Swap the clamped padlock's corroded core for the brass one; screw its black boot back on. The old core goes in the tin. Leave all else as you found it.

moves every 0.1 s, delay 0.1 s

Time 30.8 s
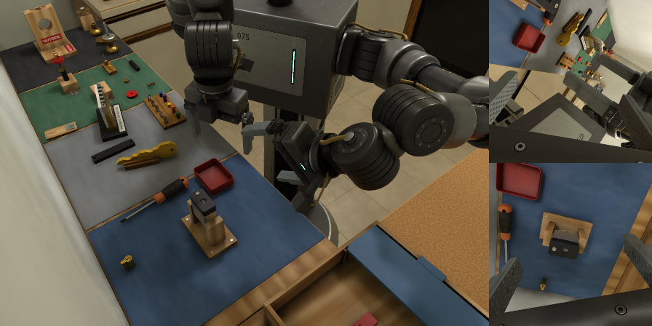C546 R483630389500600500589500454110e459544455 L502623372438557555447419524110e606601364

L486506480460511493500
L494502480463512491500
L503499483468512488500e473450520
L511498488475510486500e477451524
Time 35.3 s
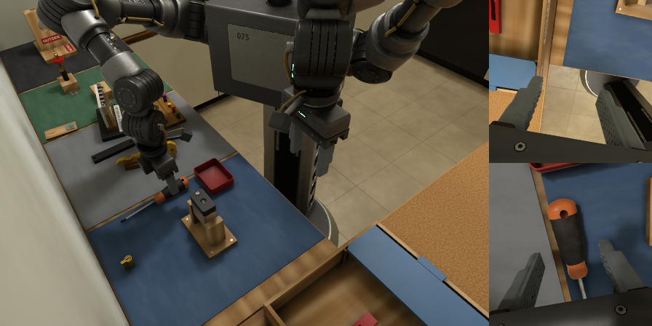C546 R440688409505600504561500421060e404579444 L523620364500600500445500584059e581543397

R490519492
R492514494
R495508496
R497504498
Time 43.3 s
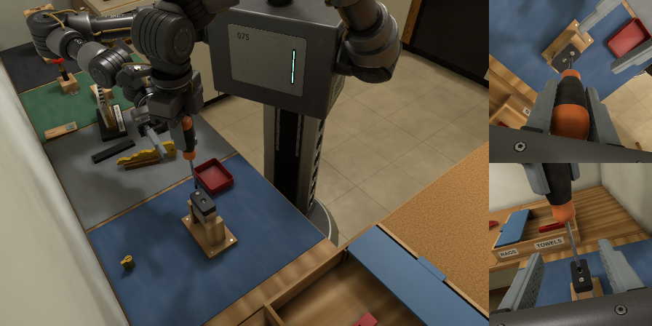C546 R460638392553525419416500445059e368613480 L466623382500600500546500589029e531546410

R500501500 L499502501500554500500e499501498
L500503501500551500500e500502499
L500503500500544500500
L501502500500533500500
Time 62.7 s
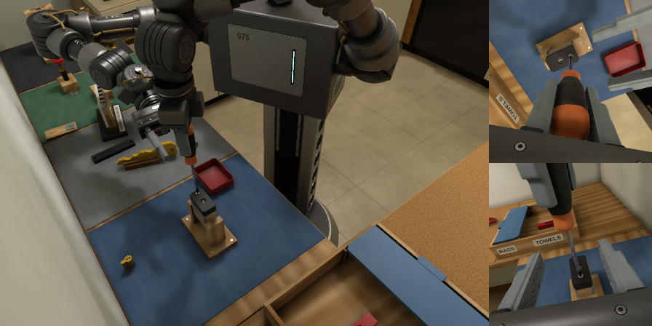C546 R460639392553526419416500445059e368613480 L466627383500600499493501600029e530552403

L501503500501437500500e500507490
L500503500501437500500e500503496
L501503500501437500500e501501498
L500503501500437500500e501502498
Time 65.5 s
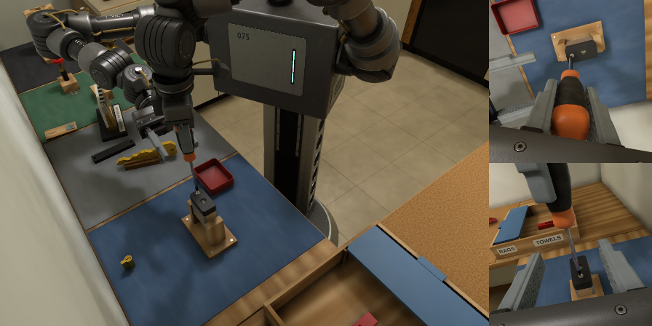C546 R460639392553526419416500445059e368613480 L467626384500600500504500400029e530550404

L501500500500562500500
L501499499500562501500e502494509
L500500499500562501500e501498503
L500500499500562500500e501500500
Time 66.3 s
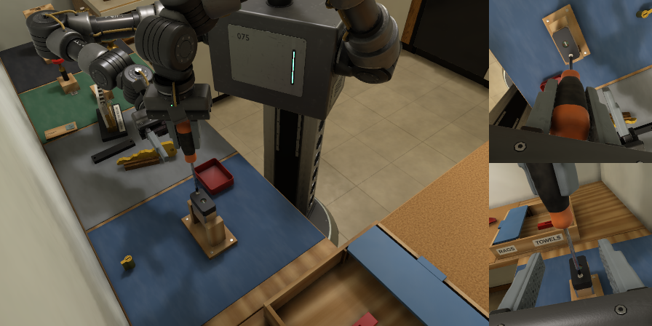C546 R460639392553526419416500445059e368613480 L467626383500600500401500517029e531547409

L500500499500562500500e500501500
L500500499500562500500e500501499
L499500500500562500500e500500500
L499499501500562500500e500500501
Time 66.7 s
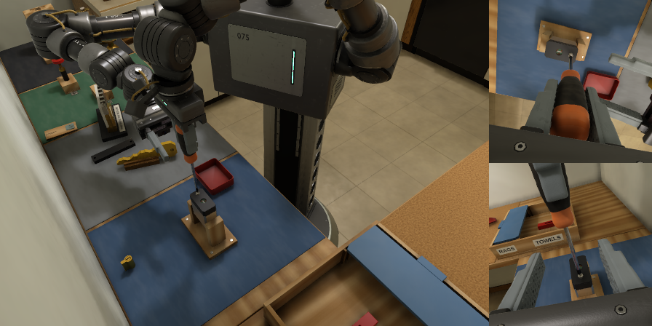C546 R460639392553526419416500445059e368613480 L466626383500600500450500587029e531547409

L500499501500561500500e500500501
L500500501500562500500e501500500
L500500500500562500500e500500499
L500501501500558500500e500500500
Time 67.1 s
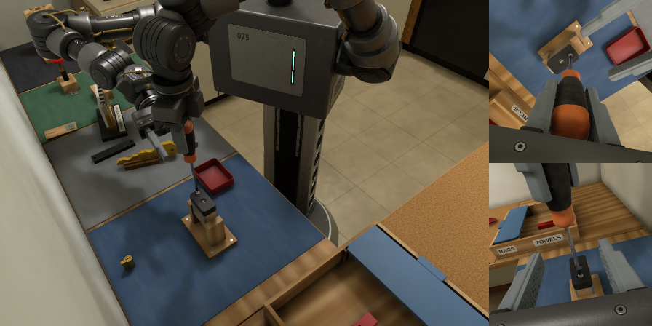C546 R460639392553526419416500445059e368613480 L466626383500600500536500593029e531547409

L500503501500538500500
L500506500500511500500e500504494
L500505500500479500500
L500503499500456501500
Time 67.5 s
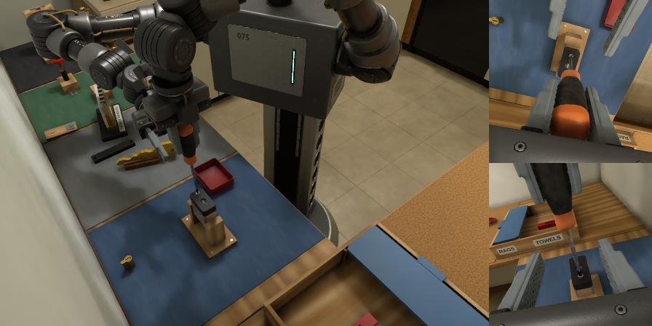C546 R460639392553526419416500445059e368613480 L466627384500600500579500562029e531548408

L500503499501445501500
L500503499501442501500
L500503499501442500500
L501503499501441500500
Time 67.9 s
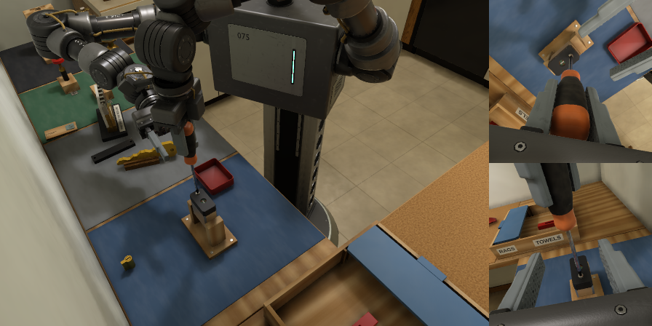C546 R460639392553526419416500445059e368613480 L466627383500600500521500598029e530551404

L501503500500441501500e500509487
L501503500500442501500e502506491
L501503500501442501500e501503495
L501503500501441500500e500503496
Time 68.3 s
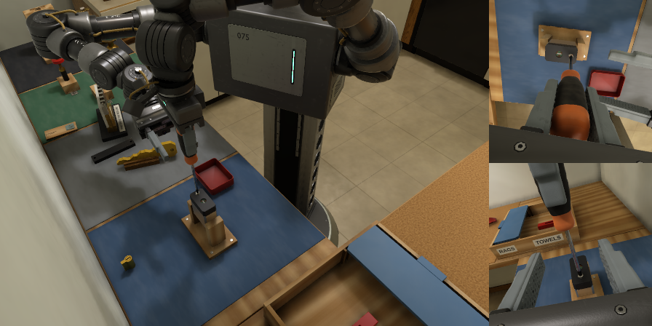C546 R460639392553526419416500445059e368613480 L466627383500600499442501582029e530554400

L500503500501441500500e500501498
L500503501500441500500e500501499
L500503501500442500500e500501499
L500503501500442500500e500502497
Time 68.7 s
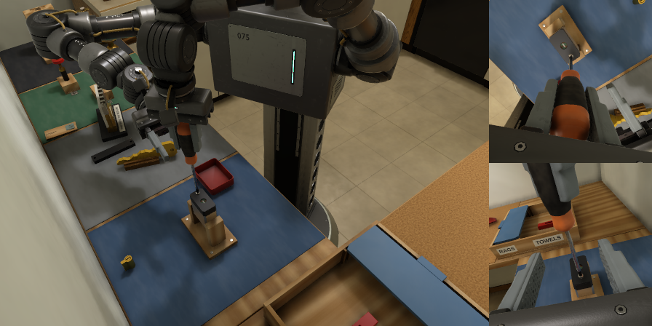C546 R460639392553526419416500445059e368613480 L467627383500600500401500513029e530554399

L500503500501442500500e500501498
L500503501501441500500e500501499
L500503501501441500500e500501499
L499503501500441500500e499502499
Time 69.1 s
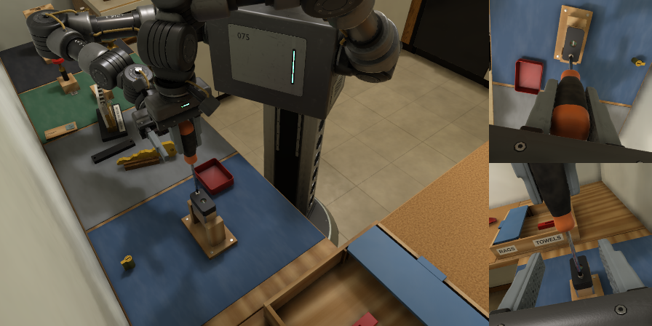C546 R460639392553526419416500445059e368613480 L467627384500600500423500436029e530554399

L499503501501442500500e499501499
L499503501501441500500e499501499
L499503501501442500500e499502498
L499503501501442500500e499503498
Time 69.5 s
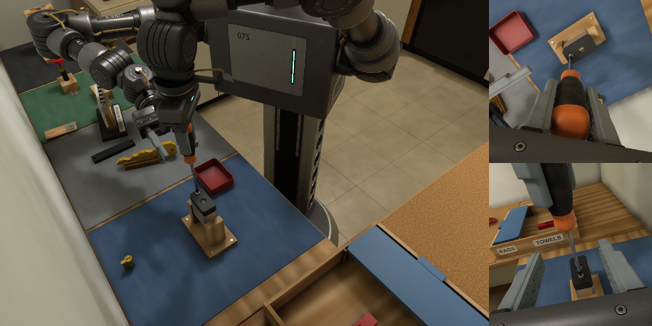C546 R460639392553526419416500445059e368613480 L467627384500600500495500400029e530554399

L499503500501441500500e498504496
L499503500501445500500e499504496
L499503500501465500500
L499503500500486500500
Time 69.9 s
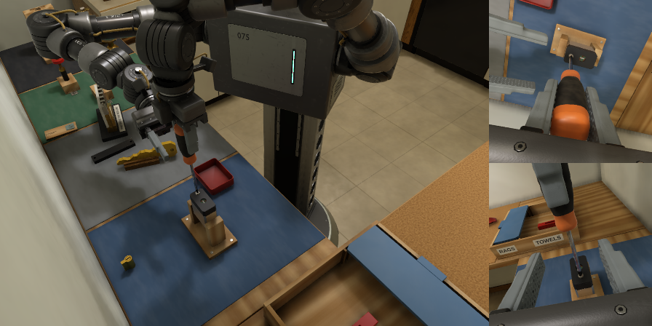C546 R460639392553526419416500445059e368613480 L466627384500600500562500422029e530555399

hold
hold
L500503500
L500500500
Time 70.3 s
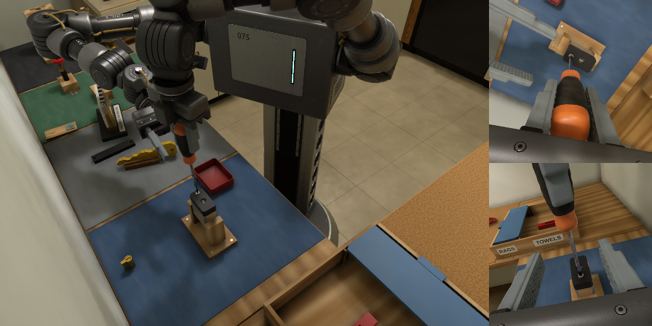C546 R460639392553526419416500445059e368613480 L466627384500600499577499437029e529555399

L500496500
L500494500501513500500
L500495501500536500500
L501498501500554500500e504488512
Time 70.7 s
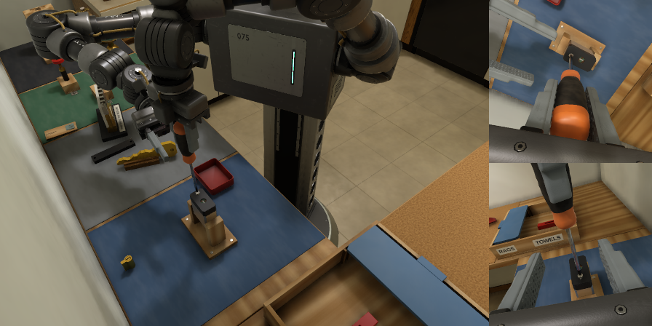C546 R460639392553526419416500445059e368613480 L466626384500600500573500432029e529554400

L501499501500561500500
L502500500500562500500
L501500499500562500500
L501500499500562500500e503490514
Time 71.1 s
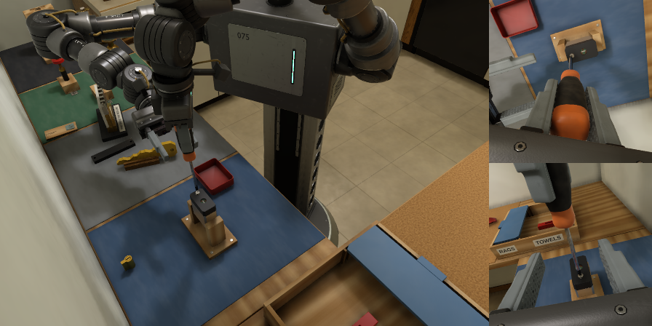C546 R460639392553525419416500445059e368613480 L467626384500600500500500400029e531550404

L501500499500562500500
L501499500500562501500e502495507
L500499500500561501500e501500500
L500500498500561500500e500501499
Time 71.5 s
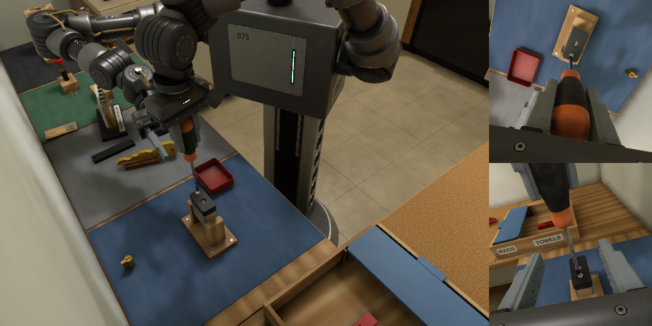C546 R460639392553525419416500445059e368613480 L467626384500600500422500438029e532547409

L500501498500562500500e499500500
L499500499500562500500e499500500
L500500500499562500500e500500500
L500500500499562500500e500500500
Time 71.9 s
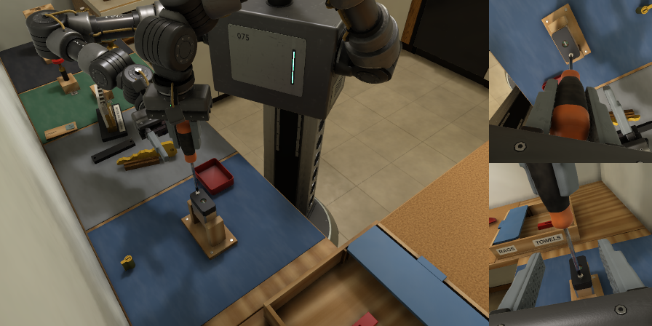C546 R460639392553526419416500445059e368613480 L467626383500600501402500521029e531547409

L500500500500561500500e500500500
L499499500500561500500e499500500
L499500500500562500500e499501500
L499500500500562500500e500501500
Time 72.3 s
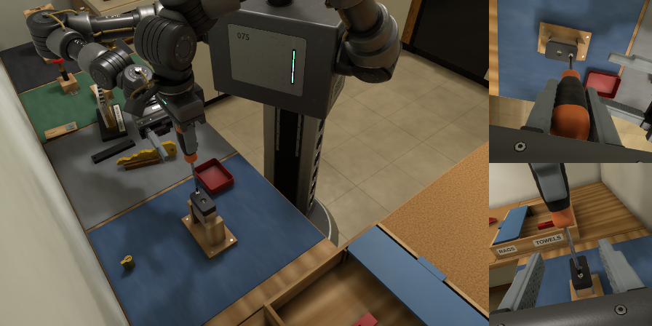C546 R460639392553526419416500445059e368613480 L466626383500600500454500589029e531547409

L500500501500562500500e500500500
L500500501500562500500e500500500
L500500501500562500500e499500500
L500502501500548500500
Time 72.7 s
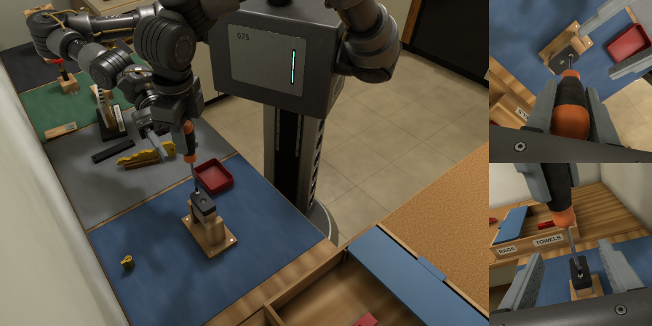C546 R460639392553526419416500445059e368613480 L466626383500600500530500595029e531547409

L500505500500525500500
L500505500500494500500
L500504500500464500500
L500503499500445500500
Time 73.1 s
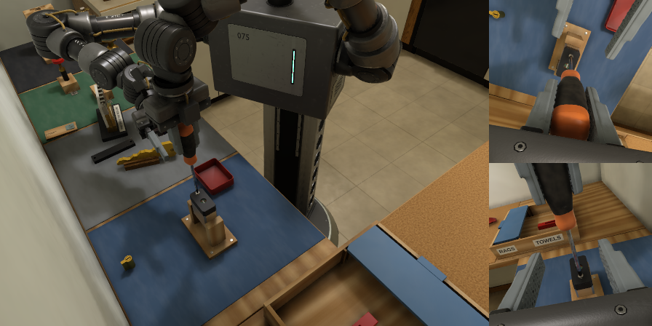C546 R460639392553525419416500445059e368613480 L466627383500600500571500570029e531547409

L500503499501438501500
L501503499501437501500
L501503499501438501500
L501503499501437501500
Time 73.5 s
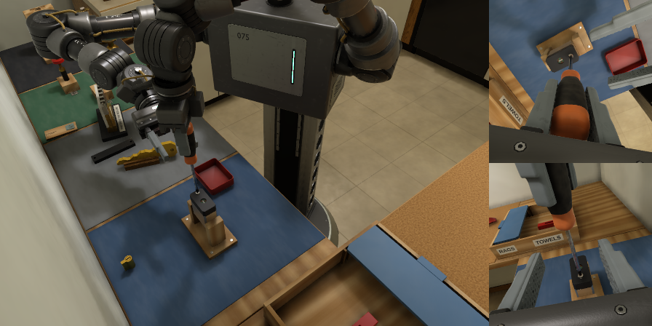C546 R460639392553526419416500445059e368613480 L466627383500600499498501600029e530551404

L501503500501436500500
L501503500500436500500e500507492
L501503501500437500500e501501498
L500503501500438500500e501501498
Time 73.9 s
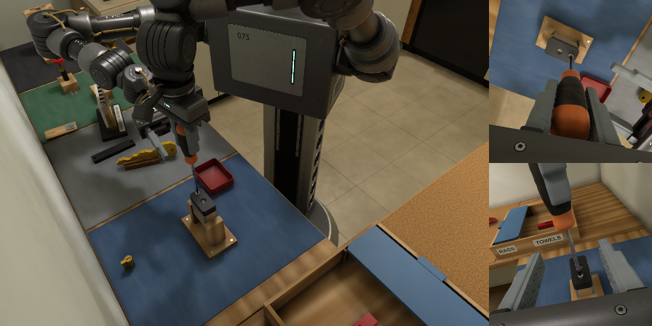C546 R460639392553526419416500445059e368613480 L467627383500600500421500561029e530554399

L500503501501438500500e500502498
L500503501501437500500e500502498
L500503501501437500500e501501498
L500503501501437500500e500501498
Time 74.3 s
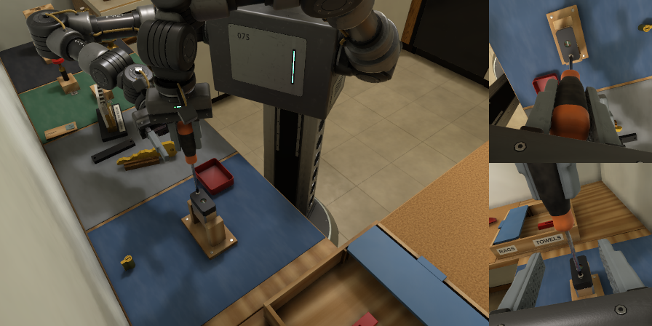C546 R460639392553526419416500445059e368613480 L467627383500600500401500489029e530554399

L500503501501437500500e500501499
L499503501500436500500e500501499
L499503501500437500500e499502498
L499503501501450500500e500502498
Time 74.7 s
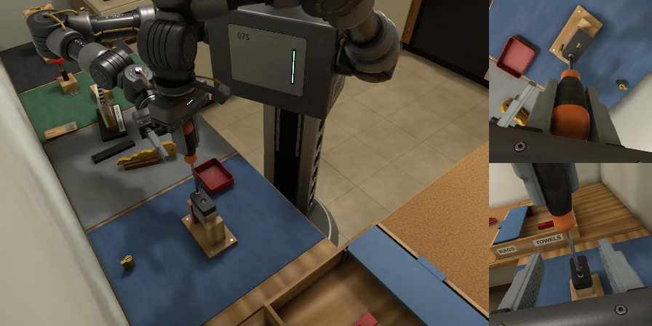C546 R460639392553526419416500445059e368613480 L467627384500600500456500410029e530554399

L499503500501474500500
L500503500
hold
L500503500500499500500
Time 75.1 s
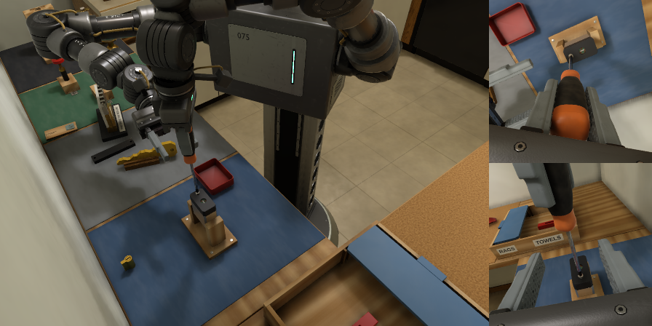C546 R460639392553526419416500445059e368613480 L467627384500600500499500400029e530554399

hold
hold
R500500499500500500494 L500496500
L501487500
L508475497e507484516
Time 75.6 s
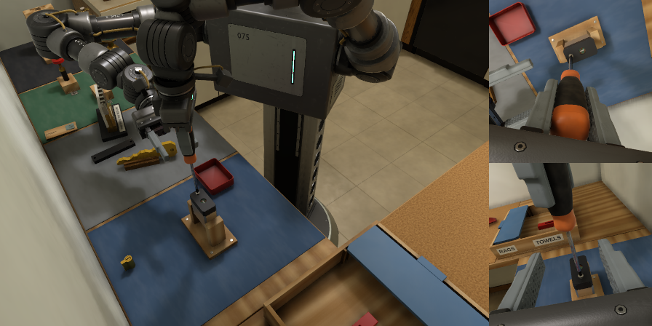C546 R460639392553526419416500445059e368613480 L467627384500600500500500400029e530554400

R501500501502500501500 L519469494e516479516
R504502498508500505500 L537476488e534481502
R507505493515500510500 L553488482e548486488
R508508489524505515500 L562495476e555490484
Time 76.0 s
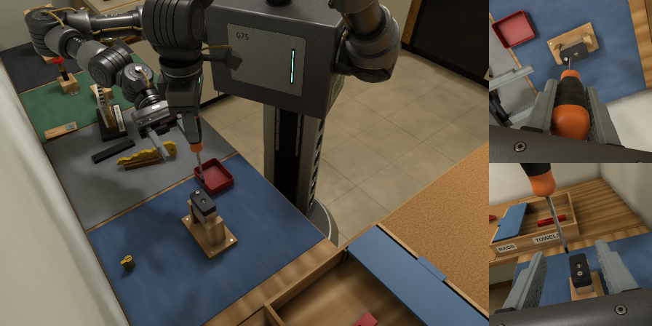C546 R460639392552530420416501445053e369608478 L474617382500600499500499400029e537547404

R506510488530512518500 L565497475e555493487
R502508491532522517500 L563496477e553495492
R498506495533530515500 L562496480e551496495
R497504498532535511500 L560495481e548497498
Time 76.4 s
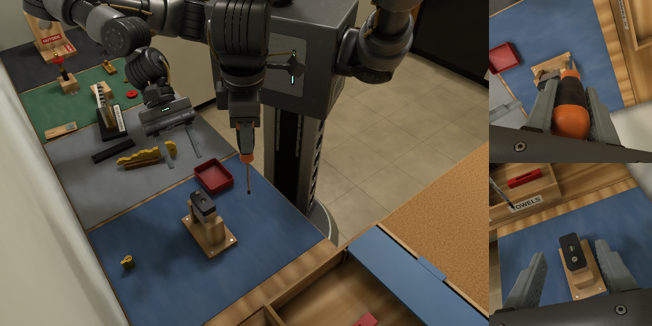C546 R463643387531568434409502459053e389576462 L500615371500600500500500400029e560544397

R498504498531538506500 L559496479e545498501
R501505498531541501500 L556497478e540500503
R503504498529543497500 L551497480e534500505
R505503498525545493500 L540497485
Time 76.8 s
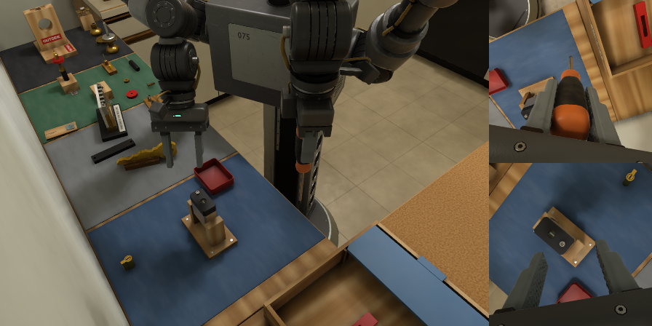C546 R462644386500591459400501504053e419559449 L521613363499600500500500400029e580543397

R507503498521549490500 L528497491
R507504497514553490500e519514482 L513498496
R507505494507556493500e513510488
R506506492502558497500e509508491
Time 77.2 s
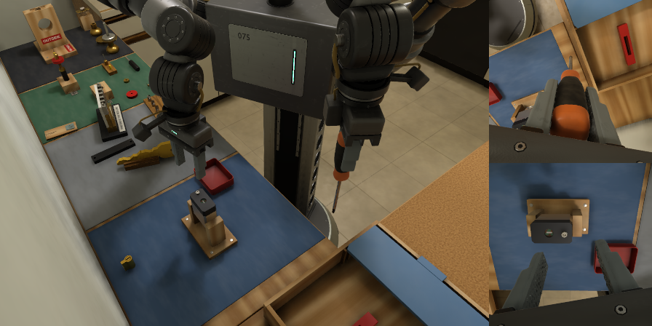C546 R465646385498600498432500573053e432564438 L537613357500600500500500400029e588544398

R507508491500560499500e508508492
R506509492500560500500e506509492
R506511493500561500500e506508492
R504515494500561500500e502511491
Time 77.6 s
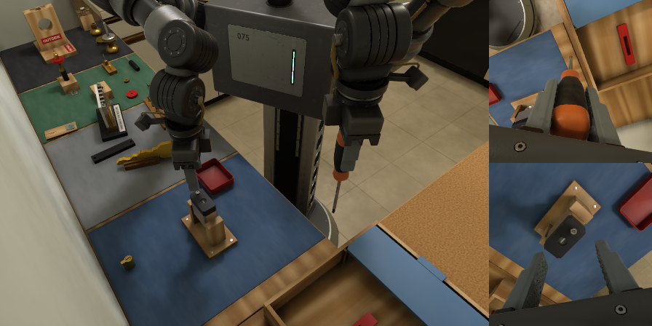C546 R468649381500600500510500600053e435568435 L537613357500600500500500400029e587544398

R502519495499557500500e501512492
R501525497499541500500e497516491
R501530500500522500500
R501528501500509500500
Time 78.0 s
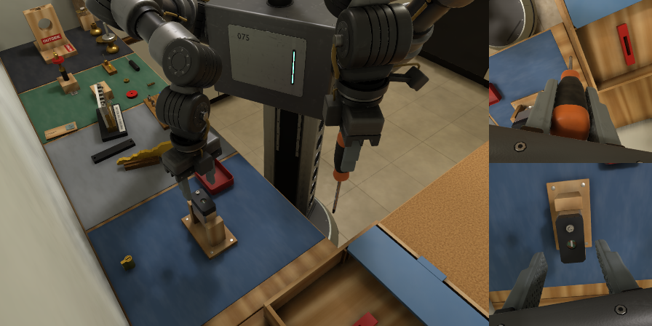C546 R469657379500600500576500565053e436573431 L537613357500600500500500400029e587544398

R500522500
R500514500
R500507501
R500502501
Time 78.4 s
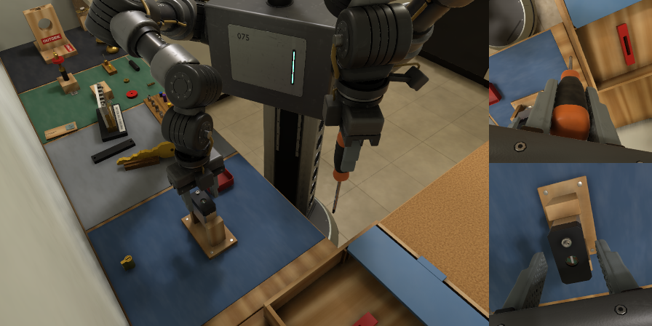C546 R469666379500600500581500558053e434579428 L537613357500600500500500400029e587543398

hold
R500500500
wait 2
R500500500500500500460
R500500500500500500460
R500500501500500500460
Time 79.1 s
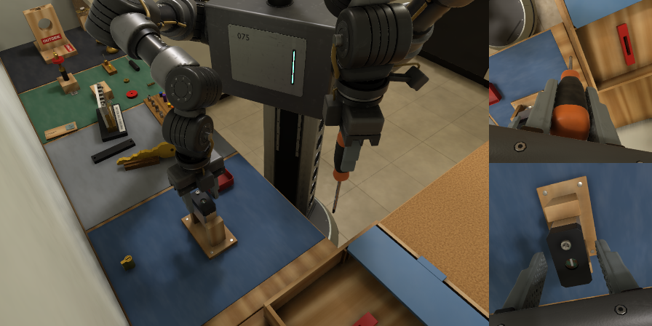C546 R469667379500600500581500558053e434580428 L537613357500600500500500400029e587543398

R500500501500500500460
R500499500500500500466
hold
hold
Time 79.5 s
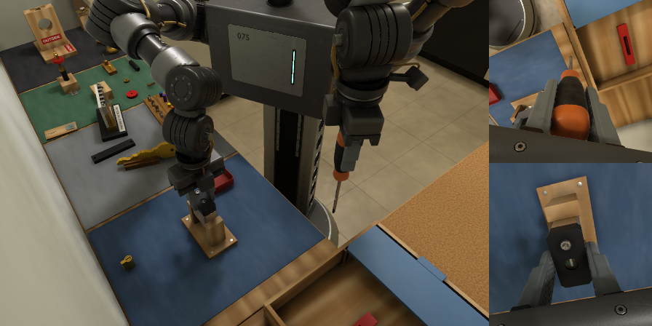C546 R469667379500600500581500558033e434580428 L537613357500600500500500400029e587543398

R500497501
R499493501
R499489500
R500487500
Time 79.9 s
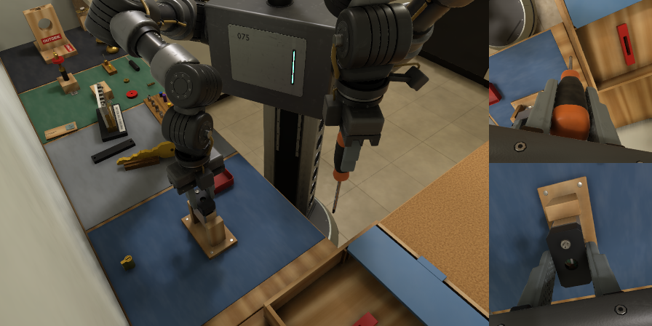C546 R469665379500600500581500558033e434579428 L537613357500600500500500400029e587543398

R501485500
R505485503
R512484509
R523488518
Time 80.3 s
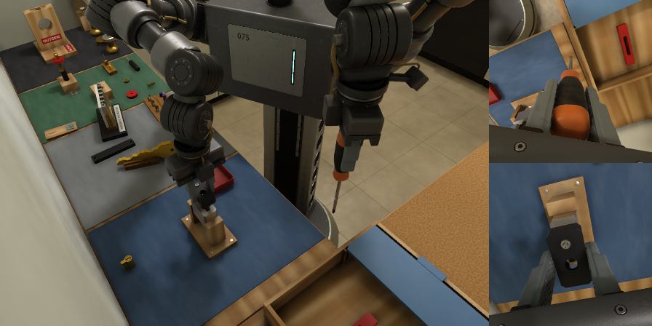C546 R470660380500600500581500558033e435576430 L537613357500600500500500400029e587543398

R537495528e510492502
R542507531e513498498
R537520528
R525534518
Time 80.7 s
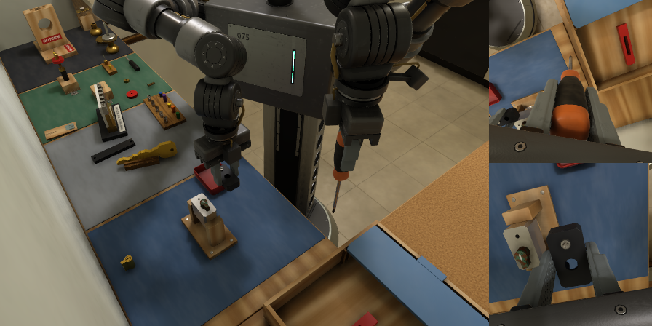C546 R485659391499600499581501558033e439573431 L537613357500600500500500400029e587543398

R511545508
R502552502
R499553500
R499547500e502531488
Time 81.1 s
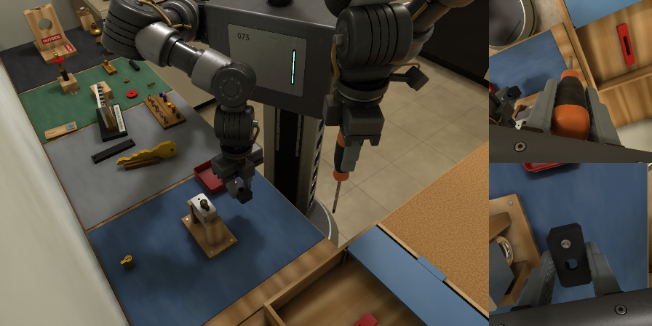C546 R490675394500600500581500558033e441584424 L537613357500600500500500400029e587543398

R500538501e501523492
R500527501
R500518500
R500511500
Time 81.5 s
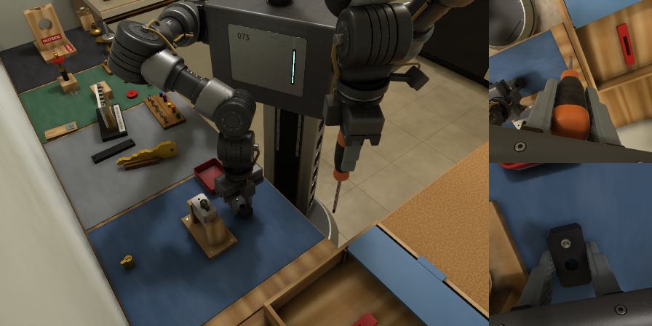C546 R490692394500600500581500558033e441595420 L537613357500600500500500400029e587543398

R500505500
R500502500
hold
hold
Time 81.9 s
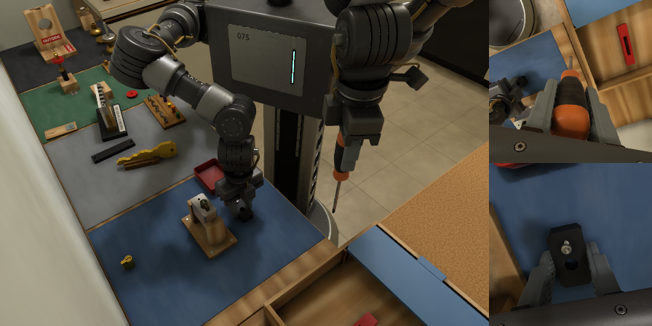C546 R490695394500600500581500558033e441598420 L537613357500600500500500400029e587543398

hold
R500501500500500500513
hold
hold
hold
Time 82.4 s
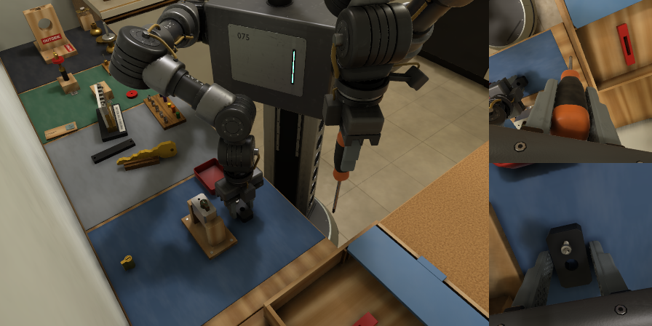C546 R490695394500600500581500558046e441598420 L537613357500600500500500400029e587543398

R500497500
R500486501
R499472501
R499456500
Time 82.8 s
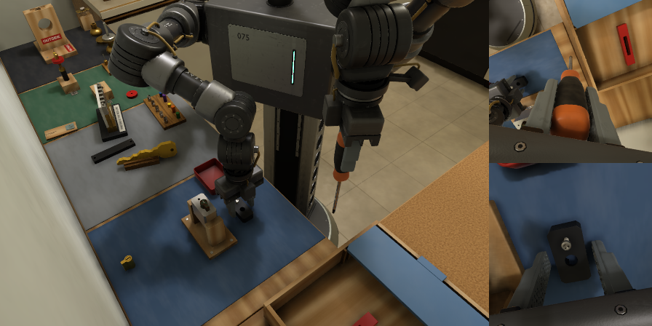C546 R490693394500600500581500558046e441596420 L537613357500600500500500400029e587543398

R500445500e498462514
R500440500e500458517
R497442498e500461518
R484454488e496471516
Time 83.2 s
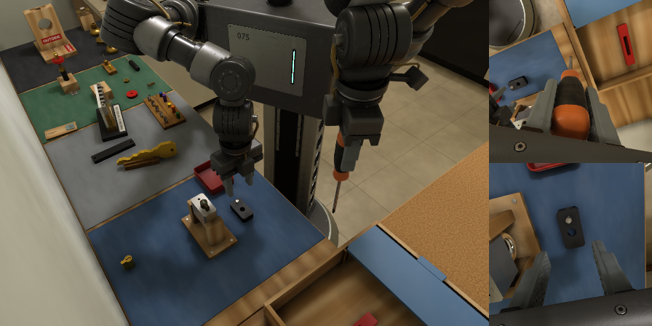C546 R489669393500600500581500558046e440582425 L537613357500600500500500400029e587543398

R471469476e492483512 L500500500
R460486468e491495505
R457499466e491503500
R469513475e493510496
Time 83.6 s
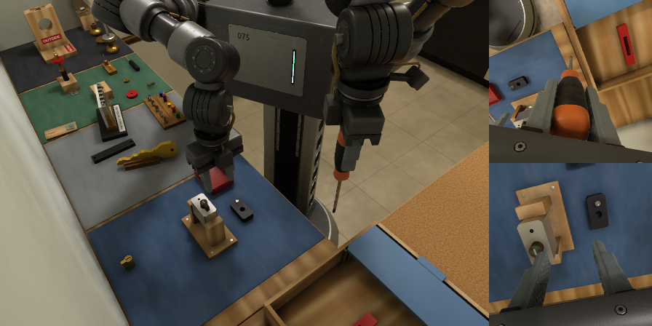C546 R477658384500600500581500558046e438574430 L537613357500600500500500400029e587544398

R483521486
R494521495
R498515499
R500509500
